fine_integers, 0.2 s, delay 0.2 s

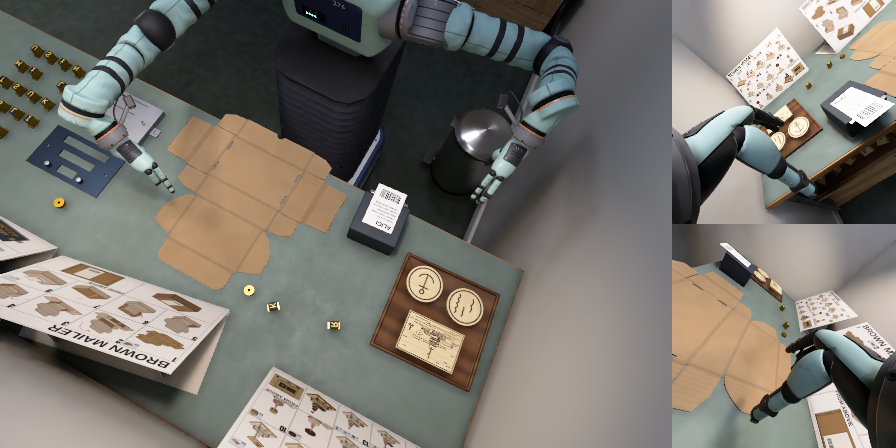R 661 -136 130, -2 18 -98, 29 94 17, 60, tips 13 -11 103, 13 88 104, 5 37 63. L 346 505 219, 7 -14 -99, -100 -6 -6, 81, tips 13 10 103, 18 -89 104, 3 -89 105. Base. Camera 888 358 1022, -34 -10 -93, -47 88 8
66088,-13571,13008,-4474,-30538,-2776,6027,1280,-1060,10322,1291,8777,10427,522,3676,6258,34615,50520,21933,22387,-21128,2301,8060,1270,1032,10331,1782,-8900,10427,342,-8950,10526,0,0,0

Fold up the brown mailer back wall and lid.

66118,-13582,13001,-4477,-30531,-2780,6006,1258,-1031,10331,1321,8918,10417,511,3630,6327,39687,50533,16441,21353,-20000,5069,8060,1270,1032,10331,1782,-8900,10427,342,-8949,10526,-2,7,1
